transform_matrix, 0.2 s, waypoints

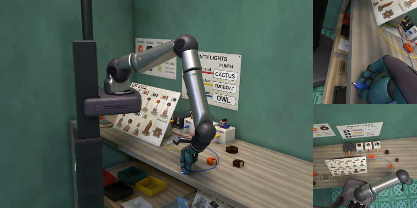R 277 -305 15, -5 0 -100, 2 100 0, 7, tips 14 35 124, 23 57 125, 6 58 125, -10 40 62, -21 39 56. Base. Camera -212 -1426 602, 29 93 -24, 95 -30 0
matrix: -0.999 0.023 -0.046 0.277 0.023 1.000 0.004 -0.305 0.047 0.003 -0.999 0.015; gripper: 0.007; thumb: 0.014 0.035 0.124; index: 0.023 0.057 0.125; middle: 0.006 0.058 0.125; ring: -0.010 0.040 0.062; little: -0.021 0.039 0.056
base: 0.000 0.000 0.000

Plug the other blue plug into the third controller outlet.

matrix: -0.999 0.025 -0.046 0.277 0.024 1.000 0.004 -0.305 0.046 0.003 -0.999 0.018; gripper: 0.000; thumb: 0.018 0.060 0.113; index: 0.021 0.042 0.120; middle: 0.006 0.046 0.120; ring: -0.010 0.040 0.059; little: -0.020 0.040 0.054
